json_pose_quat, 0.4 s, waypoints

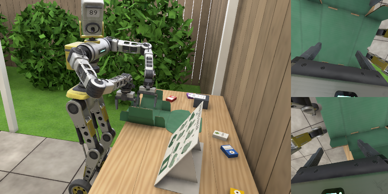R 323 -132 95, 0 0 -100, 100 -1 0, 110. L 430 0 90, 0 -14 -99, -100 1 0, 110. Base. Camera 742 -1380 749, -21 90 -39, 97 25 5
{"right": {"position": [0.323, -0.132, 0.095], "rotation": [0.001, 0.710, 0.704, 0.001], "gripper": 0.110}, "left": {"position": [0.430, 0.000, 0.090], "rotation": [0.050, 0.702, -0.709, 0.048], "gripper": 0.110}, "base": [0.000, 0.000, 0.000]}

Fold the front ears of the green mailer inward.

{"right": {"position": [0.327, -0.133, 0.054], "rotation": [0.001, 0.707, 0.707, 0.000]}, "left": {"position": [0.434, -0.001, 0.026], "rotation": [0.050, 0.705, -0.706, 0.048]}}
